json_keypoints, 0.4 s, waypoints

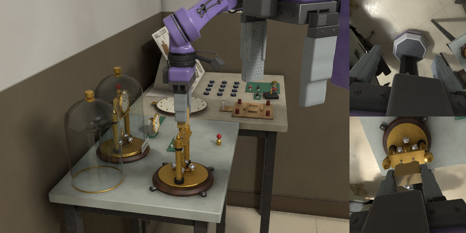R 419 -344 192, 0 0 -100, -62 -78 0, 45. L 532 126 414, 0 0 -100, 0 -100 0, 94. Base. Camera 836 473 551, -40 -84 -37, -90 44 -2
{"right": {"points": [419.7, -344.5, 312.3, 439.5, -318.5, 192.4, 399.3, -369.4, 192.2]}, "left": {"points": [531.7, 125.6, 533.8, 531.8, 68.6, 413.8, 531.7, 182.6, 413.8]}, "base": [0.0, 0.0, 0.000]}

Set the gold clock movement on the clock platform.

{"right": {"points": [421.3, -344.9, 298.6, 438.7, -323.0, 178.7, 404.0, -365.6, 178.5]}, "left": {"points": [531.0, 125.2, 534.1, 531.1, 68.3, 414.1, 531.1, 182.3, 414.2]}, "base": [0.1, 0.0, 0.000]}
